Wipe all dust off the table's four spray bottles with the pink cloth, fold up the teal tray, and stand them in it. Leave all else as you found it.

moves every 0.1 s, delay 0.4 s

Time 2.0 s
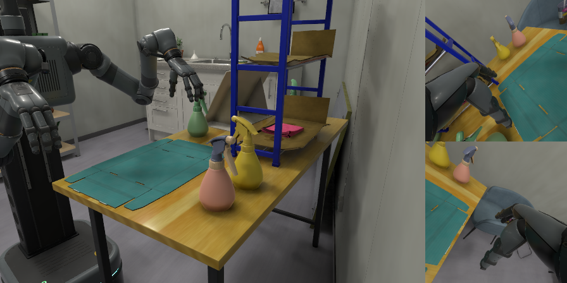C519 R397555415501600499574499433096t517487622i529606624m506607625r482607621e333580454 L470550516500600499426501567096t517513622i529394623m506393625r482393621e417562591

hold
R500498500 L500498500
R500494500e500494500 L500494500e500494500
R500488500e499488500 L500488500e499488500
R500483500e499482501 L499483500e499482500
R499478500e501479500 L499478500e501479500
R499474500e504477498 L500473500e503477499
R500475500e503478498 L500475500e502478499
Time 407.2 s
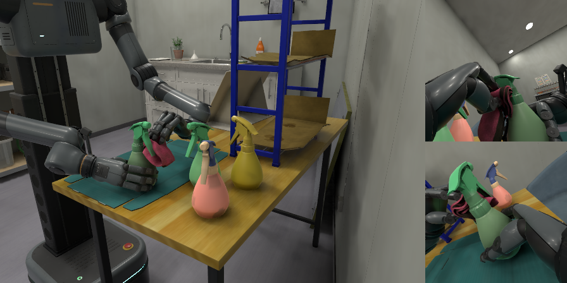C519 R449590445571538559565496424079t521497624i527590625m506595625r483591621e317539450 L455566444451530418493592538006t511471622i524451625m506448627r488454620e428538551

Lt509469489i498519491r500503499
L500502498t509466487i498521490m500515492
L506502493t509465486i498522489m500516491
L512502488
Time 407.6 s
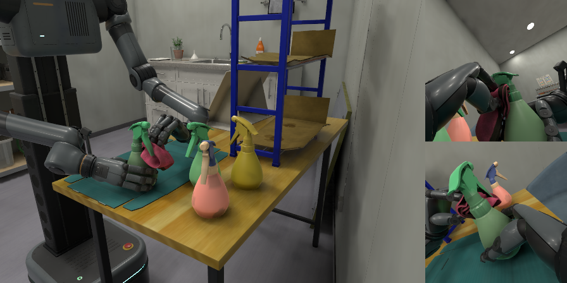C519 R449590445571538559565496424079t520497624i527590625m506595625r483591621e317539450 L455566444451529418492592537006t511472623i524451624m506448627r488454620e428538551

L515500486
L513499489
L502499497
L490500505r500503498
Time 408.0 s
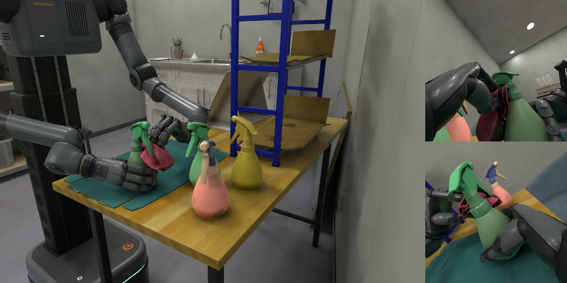C519 R449590445571538559565496424079t521497625i527590625m506595625r483591621e317539450 L456567442451529418492592537006t511472623i524452624m506448627r488455620e431536547

L484501511
L486500509
L498500500
L509501491
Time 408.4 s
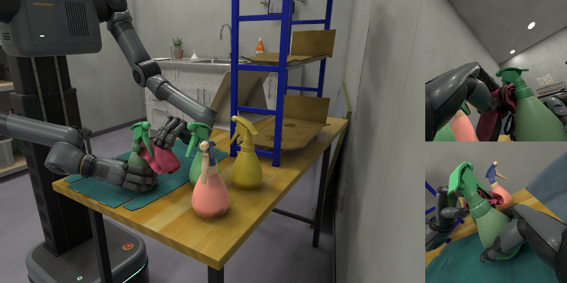C519 R449590445571538559565496424079t521497625i527590625m506595625r483591621e317540451 L459567440451529418492592538006t511472623i524452624m506448627r488455620e432535545

L514501487
L513500488
L501499497
L490500506
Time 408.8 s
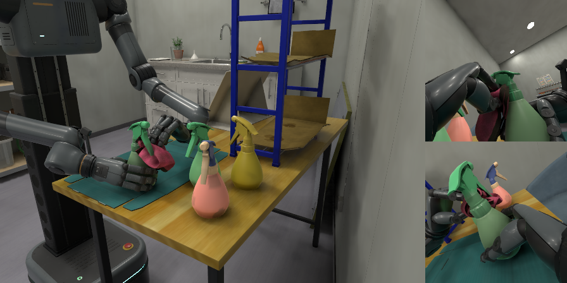C519 R449590445572538559565495424079t520497625i527590625m506595625r483591621e317539450 L456567443451529418492592538006t511472623i524452624m506448627r488455620e429538549

L485500511
L486500509
L497500500
L508501491
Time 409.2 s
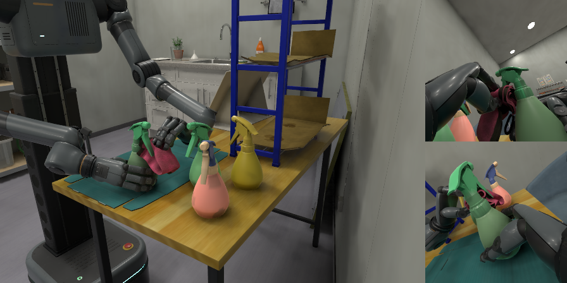C519 R449590445572538559565496424079t521497625i527590625m506595625r483591621e317540451 L459567440451529418492592538006t511472623i524452624m506448627r488455620e431536545

L514501487
L513501488
L502500497
L490500506
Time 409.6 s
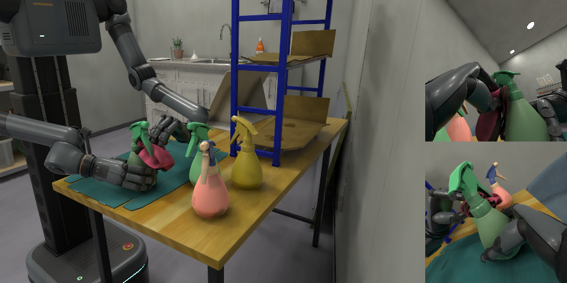C519 R449590445572538559565495424079t520497625i527590625m506595625r483591621e317539450 L456567442451529418492592538006t511472623i524452624m506448627r488455620e430537546

L484500511
L486500509
L498500500
L508501491
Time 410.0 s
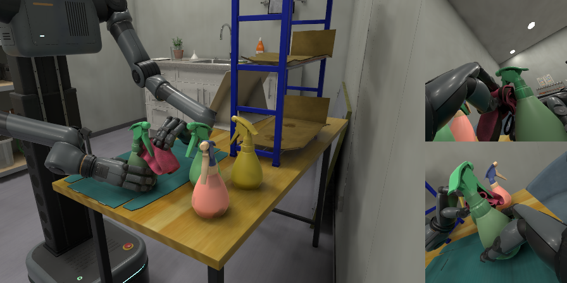C519 R449590445572538559565496424079t521497625i527590625m506595625r483591621e317540451 L459567440451529418492592538006t511472623i524452624m506448627r488455620e431536545

L514501487
L513500488
L501500497
L490500506
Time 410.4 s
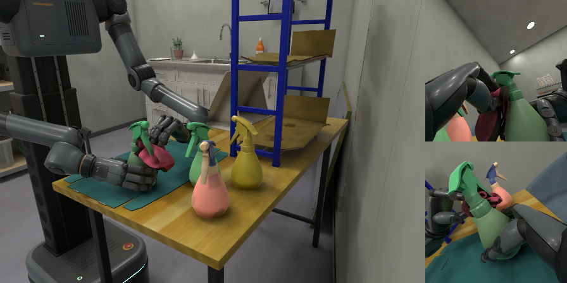C519 R449590445572538559565495424079t520497625i527590625m506595625r483591621e317539450 L455567442451529418492592537006t511472623i524452624m506448627r488455620e428538548

L484500510
L485500510
L491500505
hold
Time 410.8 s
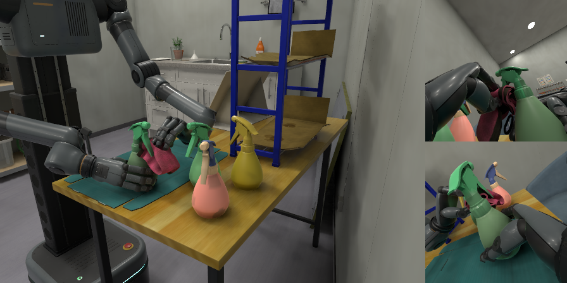C519 R449590445572538559565496424079t521497625i527590625m506595625r483591621e317540451 L459567440451529418492592538006t511472623i524452624m506448627r488455620e430536545

L497501500500501501500
hold
hold
hold
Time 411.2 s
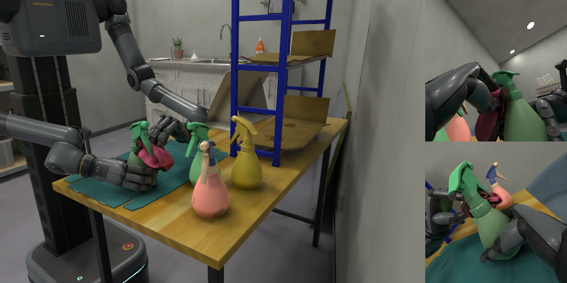C519 R449590445572537559565495424079t520497624i527589625m506595625r483591621e317539450 L454566443452529417492592538005t511472623i524452624m506448627r488455620e426539549

hold
L500502499
L507502495
L515502490
L519502485
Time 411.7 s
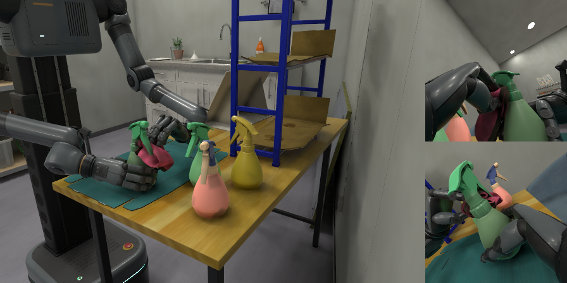C519 R448590445572537559565495424079t519497624i527589625m506595625r483591621e317539450 L454566443451529418492592537005t511472622i524452624m506448627r488455620e426539549

L515501486
L497500500
L479498515
L468497523
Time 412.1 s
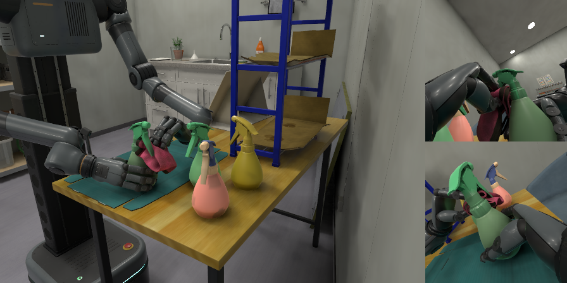C519 R449590445571538559565496424079t521497625i527590625m506595625r483591621e317540450 L460567440451529418492592538006t511472623i524452624m506448627r488455620e432534542

L470496521
L491500504
L513505485
L528507475
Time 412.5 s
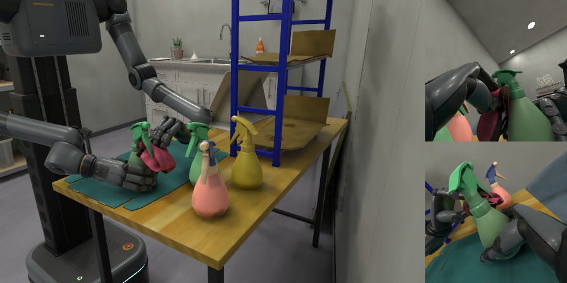C519 R449590445572538559565495424079t519496624i527589625m506595625r483591621e317540451 L454566444452529418492592538005t510472622i524452624m506448627r488455620e425539550

L528504476
L505500494
L481497513
L468497524
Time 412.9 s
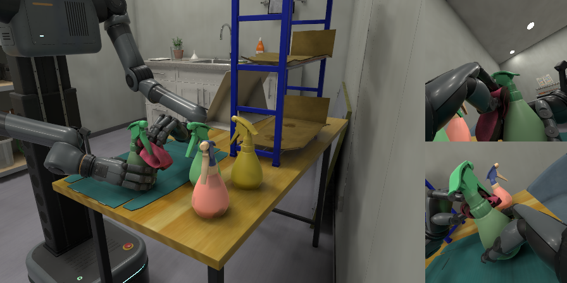C519 R448590445572537559565495424079t520496624i527589625m506595625r483591621e317539449 L456567443451529418492592538005t510472622i524452624m506448627r488455620e425539549

L471497521
L492501504
L513505485
L527506475
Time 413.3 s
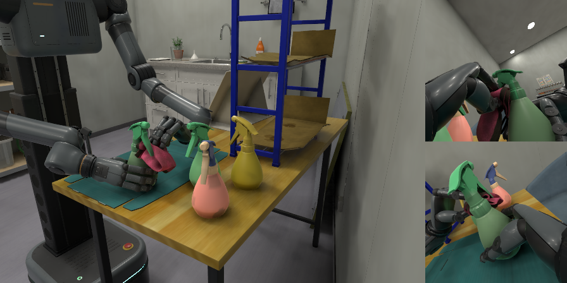C519 R449590445572538559565495424080t519496624i527589625m506595625r483591621e317540451 L454566444452529418492592538005t510472622i524452624m506448627r488455620e424540549

L528504476
L505500494
L481497513
L469497523
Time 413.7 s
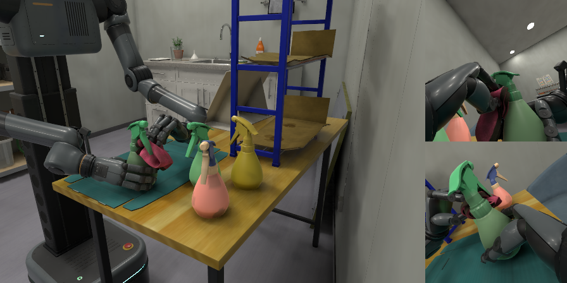C519 R449590445572537559565495424079t520496624i527589625m506595625r483591621e317539449 L456567442451529418492592537005t510472622i524452624m506448627r488455620e424539549

L469496522
L478499514
hold
hold
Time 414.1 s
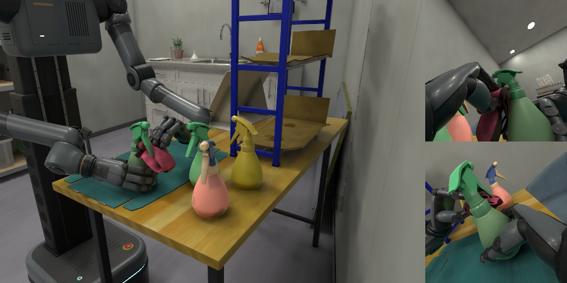C519 R449590445572538559565495424079t519496624i527589625m506595625r483591621e317540451 L454566444452529418492592538005t510472622i524452624m506448627r488455620e423540549

L493503499
hold
hold
hold
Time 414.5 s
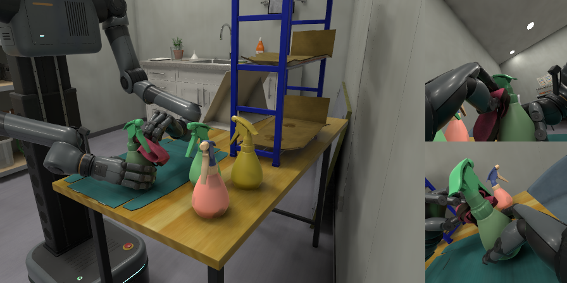C519 R448589445572537559565493424080t515495624i527588625m506595625r483592621e317538448 L450565448453529417492592537005t509472622i524452624m506448627r488455620e418542554

L503504495e513496497
L514503495501503501500e527491495
L525498506e531490505
L529490521503502500500e523493518
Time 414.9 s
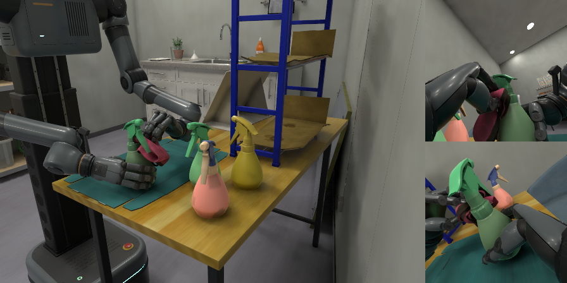C519 R448589445572537559565493424080t516495624i527588625m506595625r483592621e316538448 L450565448453529417492593537005t509472622i524452624m506448627r488455620e418542554

Rt495538500 L516488534512505499500t510467488i498519491m500515492r500502499e510498537
L497488540523509497500t509474492i499515493m500513493r500501500e506496554
Rt493537500r501494501 L487490540532511496500t508481495i499511495m500510494
L487489537536510497500t509477494i499512495m500511494
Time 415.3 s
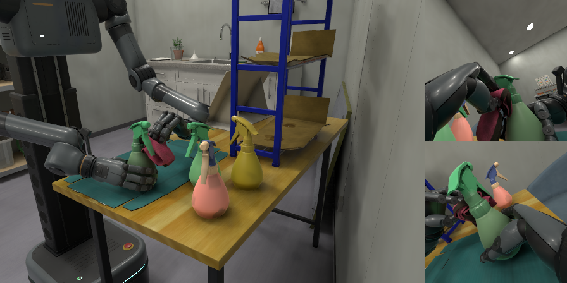C519 R449590445571538559565496424079t521496624i527589625m506595625r483591620e317539450 L459564451450531419493592540005t510472622i524452624m506448627r488455620e429539557

L499486530537504501500t509473491i499514493m500512493
Rt493536500i499481499 L515481522536498505500t509469490i499517492m500513493r500502499
L530477515535492508500t510466487i499518490m500514492
L539475511535488509500t511463486i498520490m500515492r500503498
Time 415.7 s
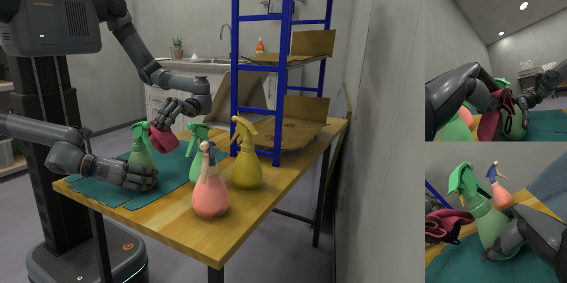C519 R449590445571538559565496424078t520498624i527589625m506595625r483591621e318540451 L455561467443559443504572570006t510473623i524452624m506448627r488454620e432536575

Rt492536500i499481500r501494500 L535479507529488507500t510469489i499515492m500513493r500502499
L526485505521491505500t510476494i499511495m500511495r500501499
L514492502511495503500t509482496i499508497m500509496
L505497500
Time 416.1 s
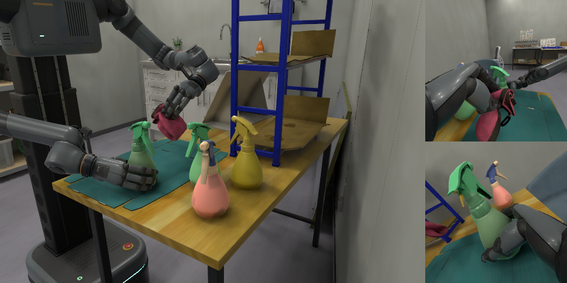C519 R449590445571538559565497424078t519498624i527589625m506595625r483591621e318540451 L465552478438576480492520598005t509473623i523454623m506449626r488455620e450518588

Rt491536500i499481500r501494500 Lt509479495i499509496m500509495r500501500
Lt509475493i499511495m500510494
Lt510471491i499513494m500511494
Lt510468489i499514493m500512493r500502499
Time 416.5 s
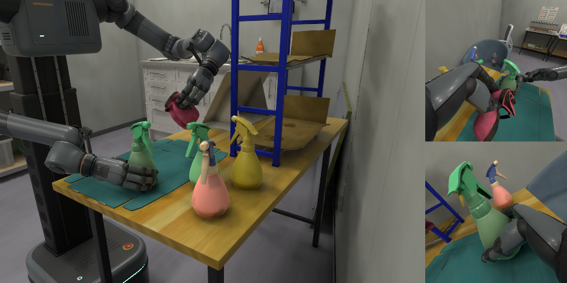C519 R449590445571538559565497424078t518498624i527589625m506595625r483592621e317540452 L472547480436576490483500599006t509475623i523454623m506449627r488454620e456512587

L501501498t511465487i499516491m500513492r500503498
L501502497t511462485i499518490m500514492
Rt491537499i499481499m501477497r501494500
hold
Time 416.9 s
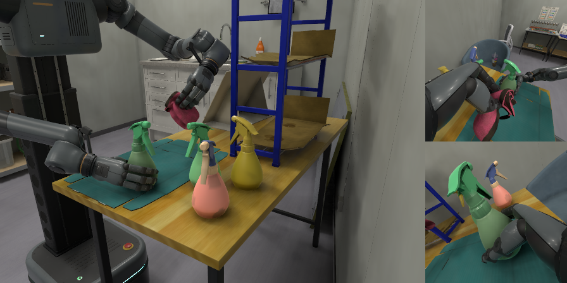C519 R449590445571538559565497424079t517497624i527589625m506595625r483592621e317540452 L471547480436576489484500599006t509474623i523455623m506449626r488454620e455512587

Lt511466487i499517491m500514492
Rt491536500i499482500m501477497r502493500 Lt510473492i499513494m500512494r500501499
Lt509481495i499509496m500509495r500501500
Lt509482496i499508496r500500501
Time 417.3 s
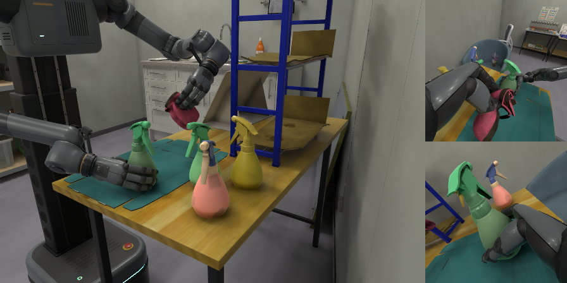C519 R449590445571538559565497424077t517498624i527588625m506595625r483592621e317540452 L471548480436576489484500599005t509473623i523454623m506449626r488454620e456513586

R501501499500500500500 Lt509479495i499509496r500501500
hold
hold
Rt496538500i500483499m501477497r502493500 L501500499
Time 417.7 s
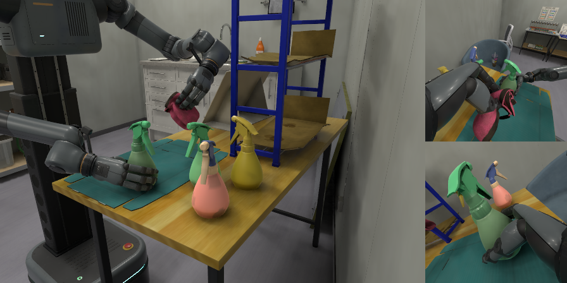C519 R449590445571538559565497424079t516497624i527589625m506595625r483591621e317540452 L471548480436576489484500599006t509474623i523454623m506449626r487454620e456513586

R500500499500500500500
hold
R501501500t499537501i499483500m501476497r501492501
hold
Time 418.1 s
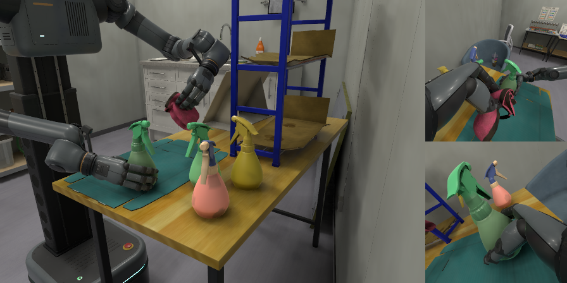C519 R449589445571538559565498424079t513496624i527588625m506595625r483592621e317541455 L472548480436576489484500599007t509474623i523454624m506449626r487454620e456513586

Rt501536501i499483500r501492501
R500500500500500500500t502537501i499483499r501493500
hold
hold
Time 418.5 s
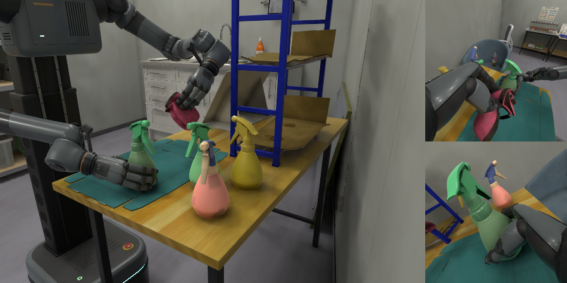C519 R449589445571539559564499424078t511497624i527588625m506595625r483593621e317541456 L472548479436576489484500599007t509474623i523454624m506449626r487454620e456513586

R500500500t503537501i499483500
Rt504535502i499484500m500481498
R500502502499499499500t502516502i500492500m500489499r500497500 Lt509475493i499511495m500510495r500502499
R499505503498499497500t499500500i500499500m500499500r500501500 Lt510472491i499513493m500512494
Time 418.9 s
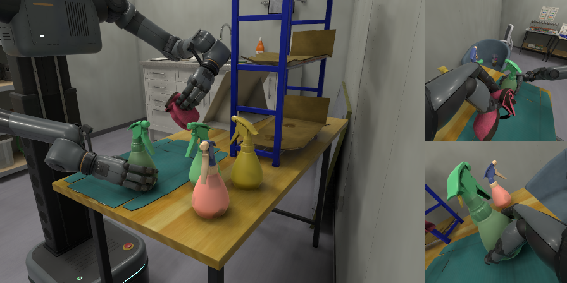C519 R449589445571539559564499423078t511497624i527588625m506595625r483593621e317541456 L472548479436576489484500599007t509474623i523454624m506449626r487454620e456513586

R498507502t498499500i500501500m500501500 Lt510468489i499515492m500513493
Rt497499500m500501500r500502500 Lt511465487i499517491r500503499
Rt497500500i500500501m500501500r500502500 Lt511463485i498519490m500514492r500503498
Rt498501500i500500501m500502500r500504500
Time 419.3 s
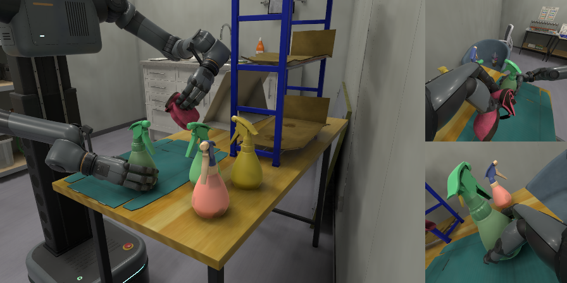C519 R449590445571538559565496424080t514496624i527589625m506596625r483593621e317540452 L472548479436576489484500599006t509474623i523454623m506449626r488454620e456513586

Rt500496498i501510500m500509500r499510500
Rt501488494i502519495m500517496r499513498
Rt503484492i502519493m500512497r499513497 Lt510470490i499514493m500512493r500501499
Rt503490494m500505497r499511497 Lt509477494i499510495m500510495r500501500
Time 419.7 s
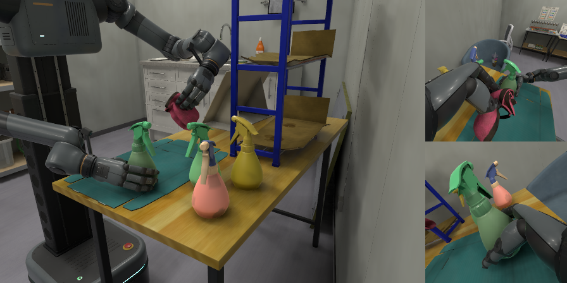C519 R449590445571538559565496424090t514490622i528594625m506598625r483595621e318540451 L472548479436576489484500599005t509473623i523454623m506449626r488454620e456513586

Rt502499500i500504498r499509497 Lt509481496i499508497m500509496r500500501
Rt501503502i500501499r499506498 Lt509480495i499509496m500509495r500501500
Lt509476493i499512494m500511494r500502499
Ri500502499 Lt509472491i499514493m500512493
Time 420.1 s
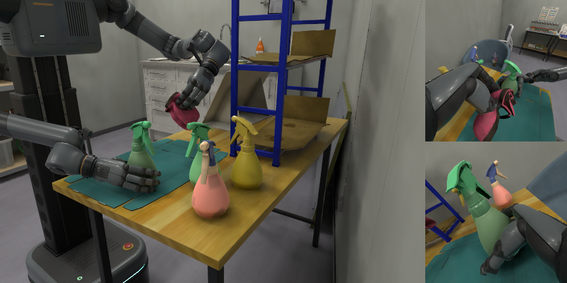C519 R449591446571538559565496424096t515479617i530612621m506613622r482608619e317540451 L472548479436576489483500599006t509474623i523454623m506449626r487454620e456513586

Lt510469489i499515492m500513493r500503499
Rr500500499 Lt511466487i499517491
Ri500502498r500499500 Lt511463485i498519490m500515492r500503498
R500499500
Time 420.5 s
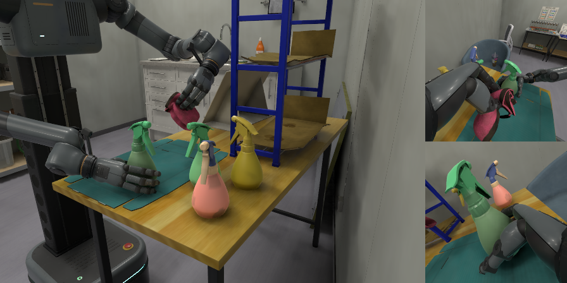C519 R449591445571538559565496424096t517481619i530610622m506612621r481615617e318540451 L472548479436576489484500599006t509474623i523454623m506449626r488454620e456513586

Rr500499501
Rr500498501
Lt510470490i499514493m500512493r500502499
Lt509477494i499510495m500510494r500501500
